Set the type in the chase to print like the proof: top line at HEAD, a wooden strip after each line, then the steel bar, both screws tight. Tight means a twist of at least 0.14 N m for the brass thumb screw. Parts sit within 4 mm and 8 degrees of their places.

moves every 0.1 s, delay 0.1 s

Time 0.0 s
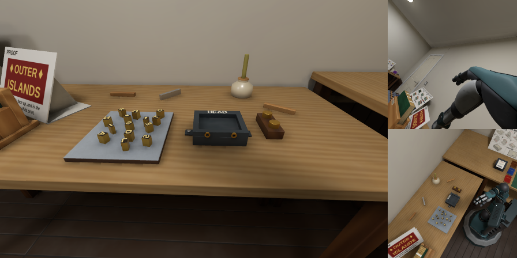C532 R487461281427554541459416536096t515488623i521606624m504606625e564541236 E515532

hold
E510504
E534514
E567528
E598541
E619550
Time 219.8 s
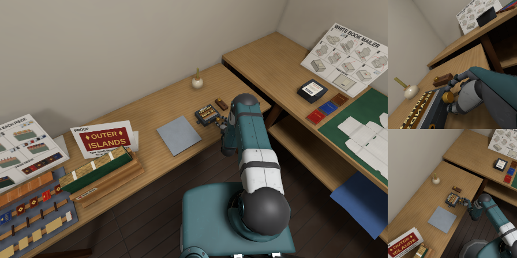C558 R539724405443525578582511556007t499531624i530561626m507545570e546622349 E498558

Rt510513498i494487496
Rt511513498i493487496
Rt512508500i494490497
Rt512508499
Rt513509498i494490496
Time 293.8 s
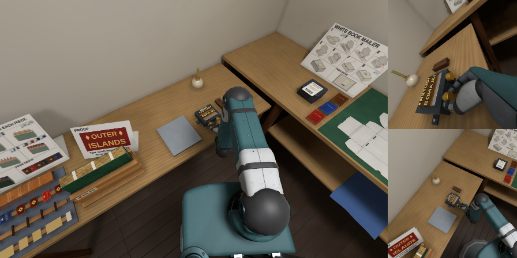C558 R527724397437524574575541552010t514530624i516565626m507545569e537614349 E498558

Rt500495500
Rt494498500i506501500
Rt487502500i512497500
Rt485507500i515493500
Rt489509500i510492500
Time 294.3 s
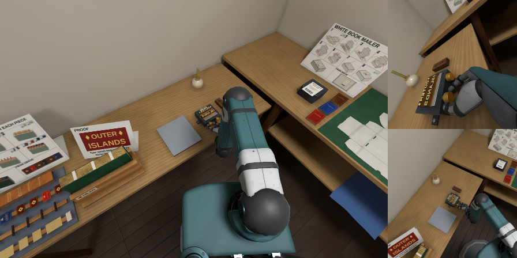C558 R527724397437524574575541551016t509525624i522567625m507545569e537614349 E498558

Rt498510500i502491499m500500501
Rt507512499i495488497
Rt511513498i492487496
Rt513509499i494491497
Ri494491497
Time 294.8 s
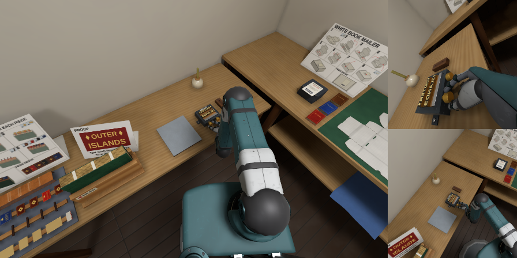C558 R527724397437524574575541551002t501534624i528557625m507545570e538614349 E498558

Rt513510499i494491497
Rt513511498i494491496
Rt512511496i494490495
Rt512512496i494489495
Rt511513495i494488495
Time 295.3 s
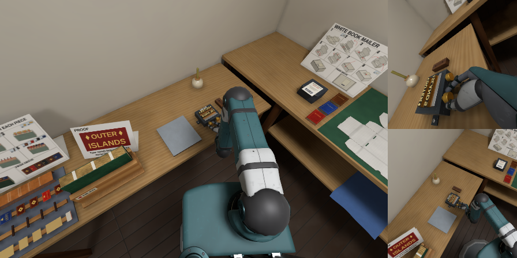C558 R527724397437523574575541551006t507532625i524561626m507545570e537614349 E498558

Rt511514495
hold
Rt504499500i498500500
Rt502496500i498503500
Rt501495500i498503499
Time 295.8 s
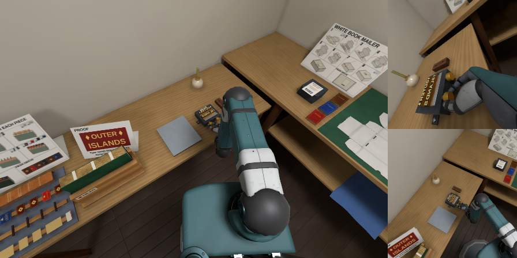C558 R527724397437523574575541552011t514529624i516565626m507545570e537614349 E498558

Rt496497500i503502499
Rt490500500i510499500
Rt485505500i514495500
Rt486508500i513492500
Rt494509500i506492500
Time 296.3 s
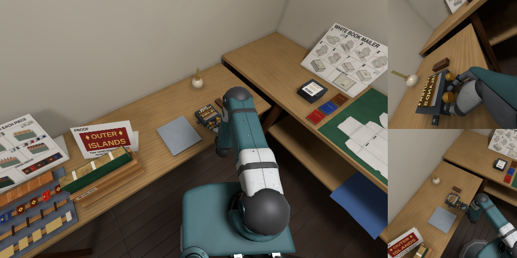C558 R527724397437524574575541551012t502528624i527564625m507545570e537614349 E498558

Rt504511499i498490498
Rt511514498i493487496
Rt513509500i493490497
Rt513509499
hold
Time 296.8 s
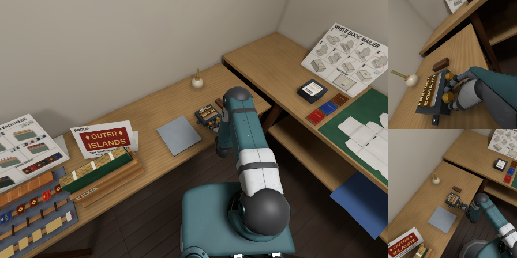C558 R527724397437524574575541551002t501534624i529557625m507545570e538614349 E498558

Rt513510498i494491496
Rt513511497i493490495
Rt512511496i493490495
Rt512512496i494489495
Rt511513495i495487495
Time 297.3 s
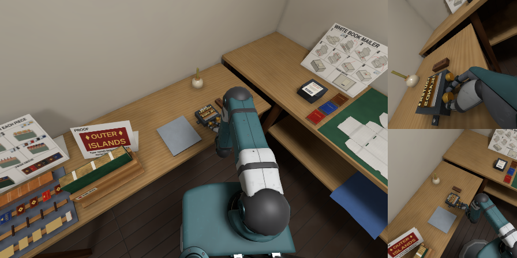C558 R527724397437523574575541551007t507531625i522562626m507545570e537614349 E498558

Rt510514495i497486495
Rt504499500i497500500
Rt503497500i499502499
Rt502495500i500504499
Rt499496500i502503499
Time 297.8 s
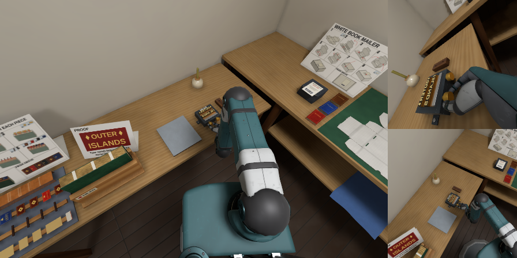C558 R527724397437523574575541552013t515528624i515566626m507545570e537614349 E498558

Rt492499500i507501500
Rt486504500i513496500
Rt485508500i514492500
Rt491509500i509492500
Rt500510500i500491499
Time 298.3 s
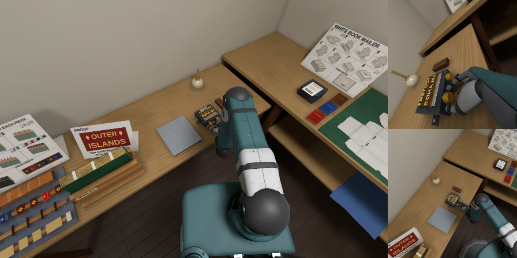C558 R527724397437524574575541551012t502528624i528564625m507545570e537614349 E498558

Rt508512499i494488497
Rt511513498i492486496
R500500501t513509499i494491497
hold
Rt513510498i494491496
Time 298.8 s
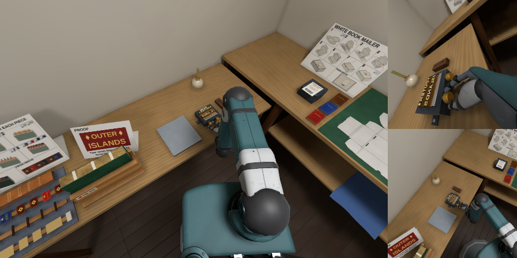C558 R527724397437523574575541551003t501534625i528557625m507545570e537614349 E498558

Rt513511497
Rt514512496i494490495
Rt514513496i494489495
Ri494488495
Rt512514496
